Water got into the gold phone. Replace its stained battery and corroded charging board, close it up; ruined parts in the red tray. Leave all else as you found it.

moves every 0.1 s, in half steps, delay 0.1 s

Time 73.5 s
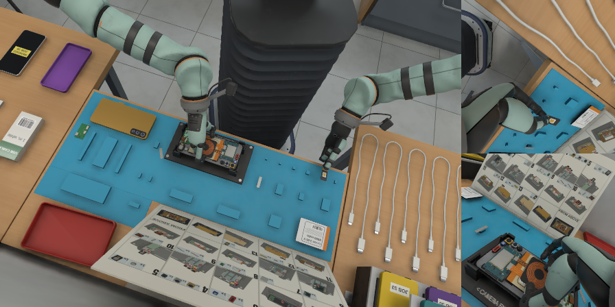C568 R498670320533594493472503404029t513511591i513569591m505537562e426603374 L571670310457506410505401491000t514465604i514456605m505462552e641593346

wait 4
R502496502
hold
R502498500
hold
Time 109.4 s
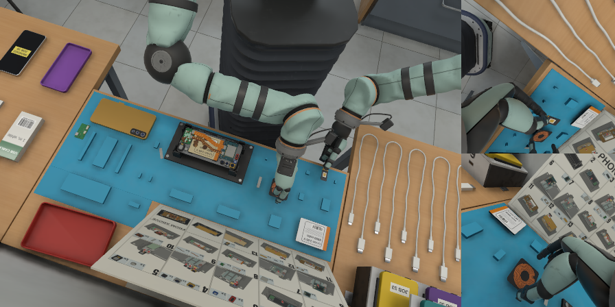C568 R543672296508600496469499405049t513498605i512583605m506537562e476619345 L572670310457506410505401491000t514465604i514456605m505462552e641593347

hold
hold
hold
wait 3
R498488502t500505501i500491499
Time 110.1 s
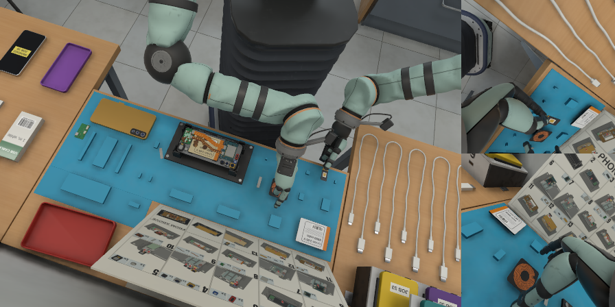C568 R543672296508600496469499405060t513490603i512588603m506537562e476619345 L572670310457506410505401491000t514465604i514456605m505462552e641593347

R497476503t500509500i500483490e496492493
R495470505t500512496i500483488e492490492
R490468508t500513488i501489489
R480470513500500498500t500511487i501490495
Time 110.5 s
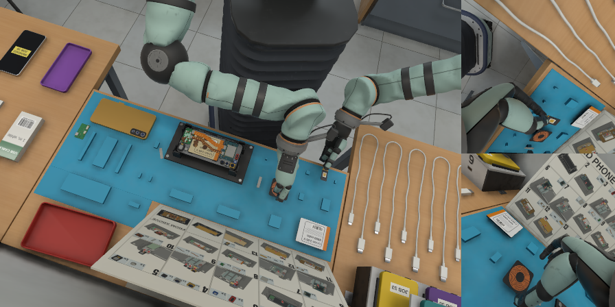C568 R542666297508600496469499405037t513503600i513569593m506537562e474618344 L572670310457506410505401491000t514465604i514456605m505462552e641593347

R470476521499500496500t500510490i501490499
R455486529497500495500t501511495i502488500
R446494535496500493500t501510498i501488500
R443498537496500493500t501511500i500495500
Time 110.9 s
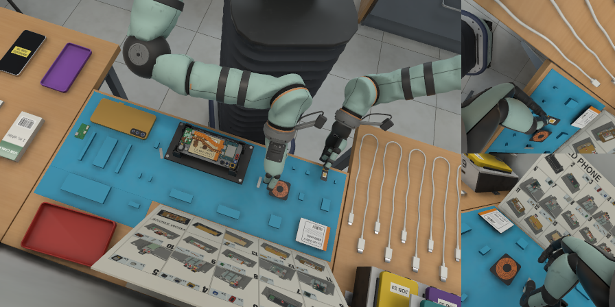C568 R533663303513599494470498405017t514516590i515555592m506537562e462618349 L572670310457506410505401491000t514465604i514456605m505462552e641593346

R441500538496500493500t501508500i501495500e433488530
R441498538498500492500t501506500
R443498537498500492500t500507500
R443498537496500493500t500501499i501494498
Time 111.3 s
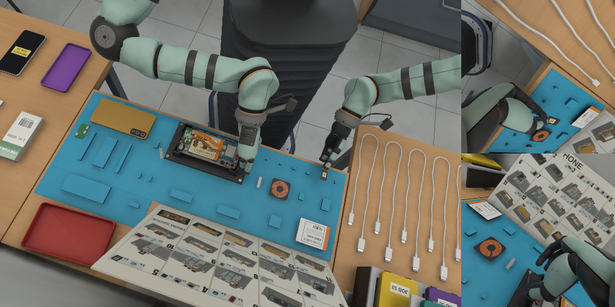C568 R520663311519598492470498405006t515525591i515551592m506537562e447615357 L572670310457506410505401491000t514465604i514456605m505462552e641593347

R441498538496500493500t500498500i500499500
R441500538498500492500t500501500e437466541
R441500538496500493500t500502499i500499499e441460540
R441498538496500493500t501510495i501492495m500500498
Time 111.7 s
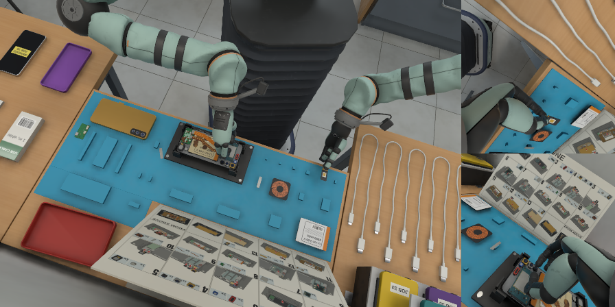C568 R507663319525596489469497405004t514527590i516549591m506537562e432608367 L572670310457506410505401491000t514465604i514456605m505462552e641593347

R443498537498500492500t500502500i499501501m500500501
R446500535497500495500i499504502
R452504533497500495500
R461512527499500494500
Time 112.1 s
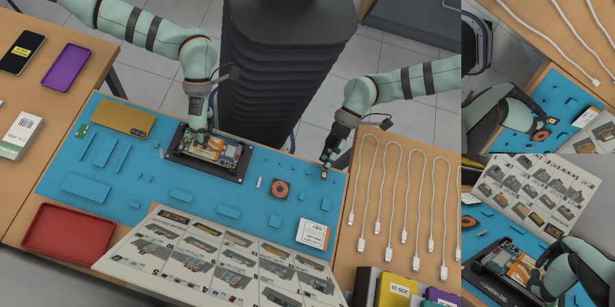C568 R495664326530595487469496405001t515529590i515550591m506537563e422599377 L571670310457506410505401491000t514465604i514456605m505462552e641593346

R471522519499500496500
R484524512
R493520506e500504502
R498512502
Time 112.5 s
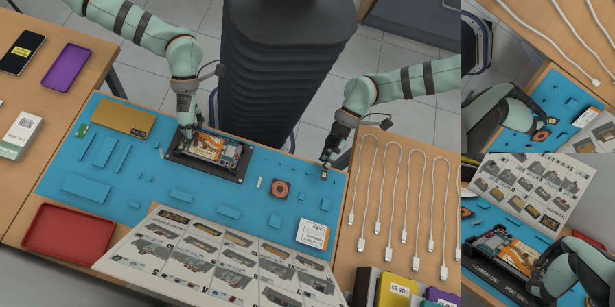C568 R490669329532594486469496405002t515529590i515550592m506537563e420598380 L571670310457506410505401491000t514465604i514456605m505462552e641593346

hold
hold
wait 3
R504496501
hold
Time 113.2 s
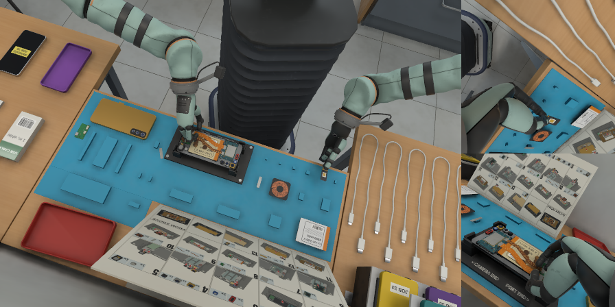C568 R491670329531594486469496405002t515529590i515550592m506537563e421598380 L571670310457506410505401491000t514465604i514456605m505462552e641593346

hold
hold
R500502500
R500508500
R500508502
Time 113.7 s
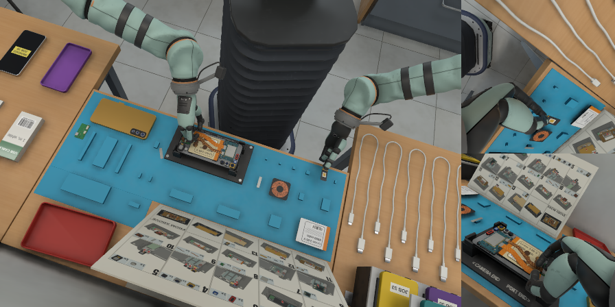C568 R491670329531594486469496405002t515529590i515550592m506537563e421599380 L571670310457506410505401491000t514465604i514456605m505462552e641593346

R502504502
hold
hold
hold
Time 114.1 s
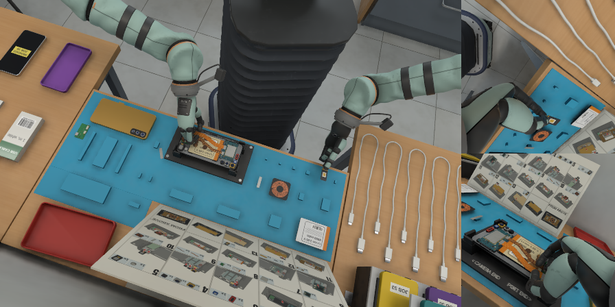C568 R491672329531594486469496405002t515529590i515550592m506537563e421600380 L571670310457506410505401491000t514465604i514456605m505462552e641593346

R501498504
R501500504
Rt500499501
hold
Rt500499502
hold
Rt500498502
Rt500501501i500497500
Rt500503500i501495500
hold
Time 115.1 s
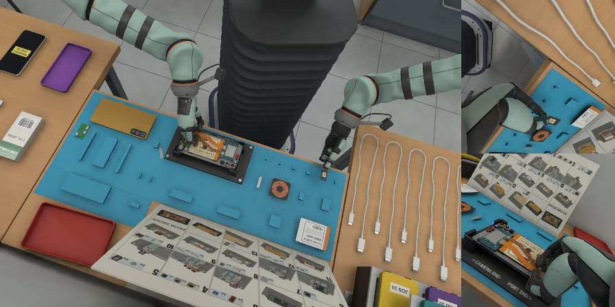C568 R491672329531594486469496405000t515531590i515548592m506537563e421600381 L571670310457506410505401491000t514465604i514456605m505462552e641593346

Rt500503500i501495500
Rt499503501i500496500
hold
Rt500503501
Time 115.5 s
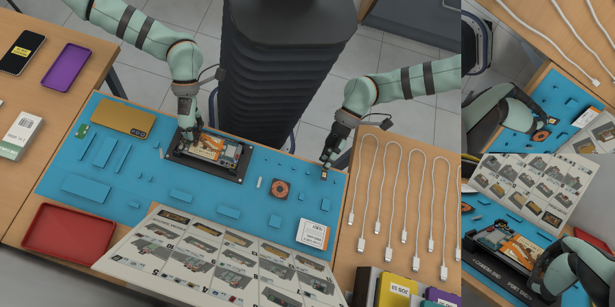C568 R491671329531594486469496405000t515534590i516544592m506537563e421600381 L572670310457506410505401491000t514465604i514456605m505462552e641593346

Rt500501500
Rt500501499i501497498m500500499
Rt500504497i501494496m500500497
Rt501506496i502492495
Rm500500497
Rm500500497
Ri501494496
Rm500500497
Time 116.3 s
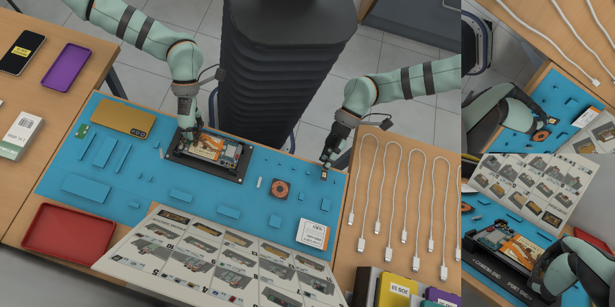C568 R491672329531594486469496405000t515534590i516542591m506537558e421600381 L571670310457506410505401491000t514465604i514456605m505462552e641593346

hold
Rt500506498i499495497m500500497
hold
Rm500500498
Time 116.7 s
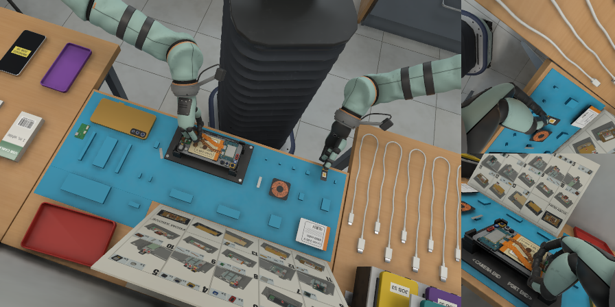C568 R491672329531594486469496405000t515534590i520541591m506537555e421600381 L571670310457506410505401491000t514465604i514456605m505462552e641593346

Rm500500498
Rt500503498i497498498m500500501
R500496500t499498500i496504500m500500505
R500494502498500500500t499494501i496508501m499500507
R503492503t500494501i498508501
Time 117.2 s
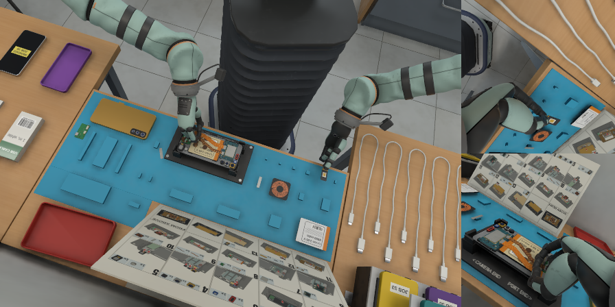C568 R491671329531594486469496405000t515533589i517544591m506537557e421600381 L572670310457506410505401491000t514465604i514456605m505462552e641593346

Rm500500504
Rm500500502
R500498502
R500500502m500500501
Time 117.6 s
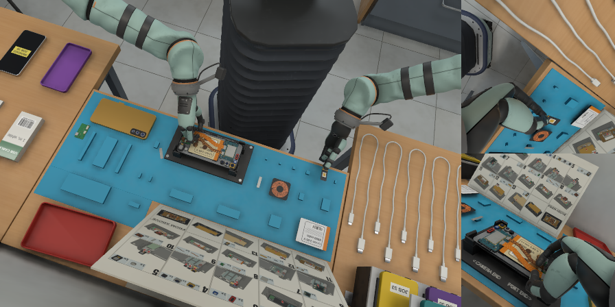C568 R491671329531594486469496405003t515528590i515551592m505537562e421600381 L571670310457506410505401491000t514465604i514456605m505462552e641593346

R500500502
R500500502
hold
hold
hold
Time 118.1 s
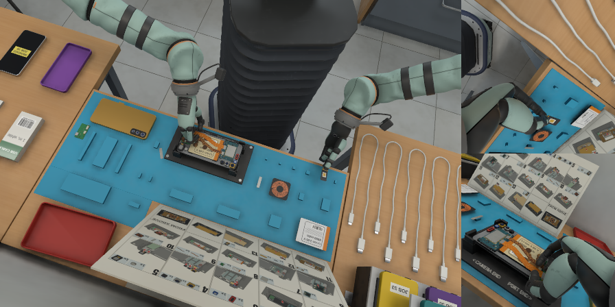C568 R491672329531594486469496405003t515528590i515551592m505537562e421600381 L571670310457506410505401491000t514465604i514456605m505462552e641593346

Lt501493498i501511496
R502500502498500500500
R502500502494500501500i500500499
R500500502490502502500
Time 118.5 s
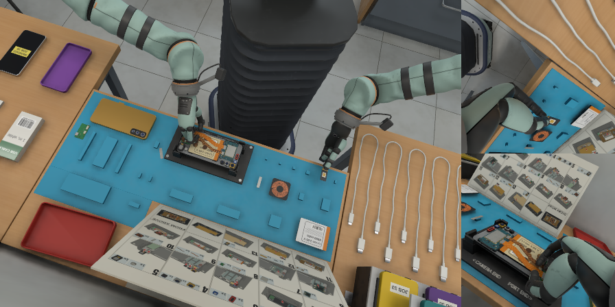C568 R491672329531594484469494405003t515528590i515551591m505537562e421601382 L571670310457506410505401491000t513467604i514457605m505462552e641593346

Ri499500500 Lt502491497i502509496
R500498502498502500500
hold
hold
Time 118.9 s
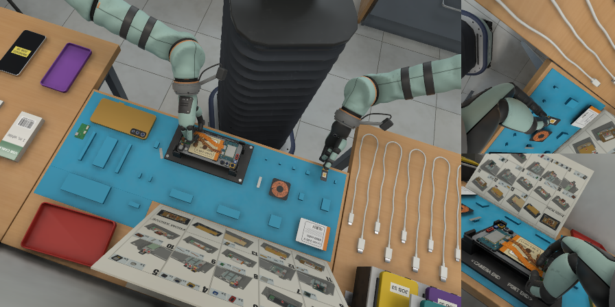C568 R491672329530593481468491406003t515528590i515551591m505537562e422602383 L572670310457506410505401491000t514467604i515457605m505462552e641593346

Rt500505500i500496501
hold
Ri501495500
Rt500499500i501495500
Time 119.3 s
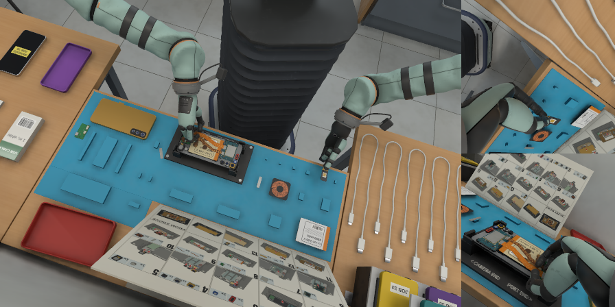C568 R491672329530593480468491406000t515530591i515549592m505537562e422602383 L571670310457506410505401491000t514467604i515457605m505462552e641593346

Rt500502498i500497498
R502500502t501505497i501496497m500500498
Rt501508496i501494496m500500497
hold
Rm500500497
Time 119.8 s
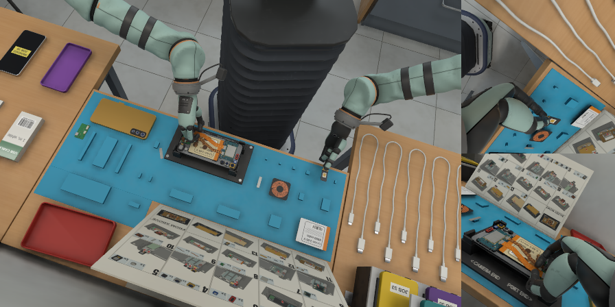C568 R491672329530593481468491406000t515530591i515548592m505537560e422602383 L571670310457506410505401491000t514467604i515457605m505462552e641593346

Rm500500497
hold
Rm500500497
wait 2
Rm500500498
R502498502
R502496502
Rm500501499
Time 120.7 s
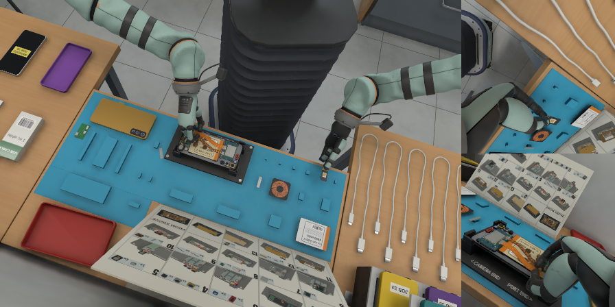C568 R491672329530593481468491406000t515530591i515548592m505537554e422602383 L571670310457506410505401491000t514467604i515457605m505462552e641593346

Rt501506497i501494497m500501499
R502494502t501504498i501496498
Rt501503498i501497499
R500496502t501504498m500500501
Rt500503498m500499502
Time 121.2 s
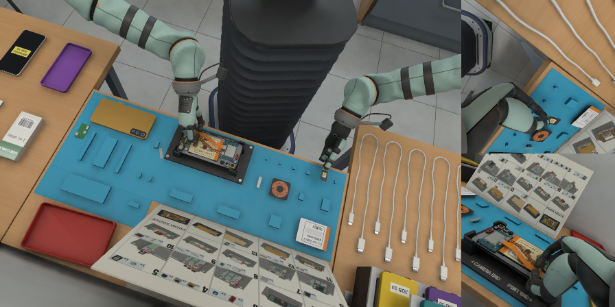C568 R491671329530593481468491406000t515530591i516548592m505538553e422602383 L571670310457506410505401491000t514467604i515457605m505462552e641593346

hold
Rt500502499i500498499m500500501
Rt500501500i500499500m500501499
Rt500499500i500501500 Lt502490496i501508496
Ri500502500
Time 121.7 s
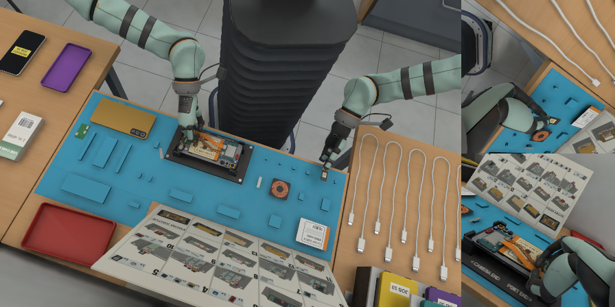C568 R491671329530593481468491406000t515530591i516548592m505538554e422602383 L571670310457506410505401491000t514467604i515457605m505462552e641593346

Rt500497500i500503500
Rt500495500i499506500m500499503
Rm500499506
Rm500499506
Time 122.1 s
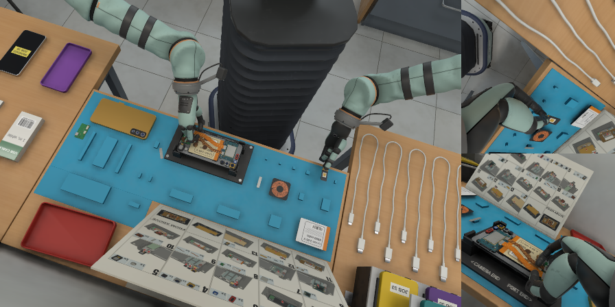C568 R491671329530593481468491406006t515526590i515552592m505537555e422602383 L571670310457506410505401491000t514465604i515456605m505462552e641593346

Rm500500505
Rm500500503
hold
Rm500500501
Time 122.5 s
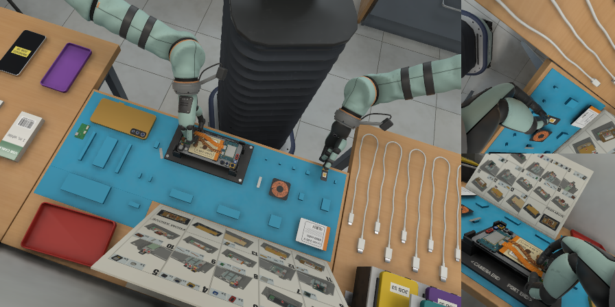C568 R491671329530593481468491406008t515524590i515555592m505537562e422602383 L571670310457506410505401491000t514465604i515456605m505462552e641593346

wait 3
R500496502
R500494502500500502500
R502492502501500504500
R502492502501500506500
R502494502503500512500
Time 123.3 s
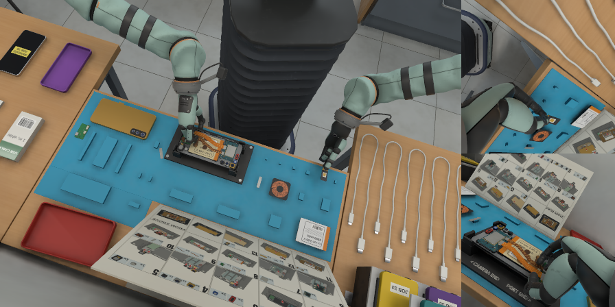C568 R491671329528594481468491406008t515524590i515555592m505537562e422602382 L571670310457506410505401491000t514465604i515456605m505462552e641593346

R502494502506500517500e512508481
R502494500509502521500
R502496500507502523500
R504496499507500523500
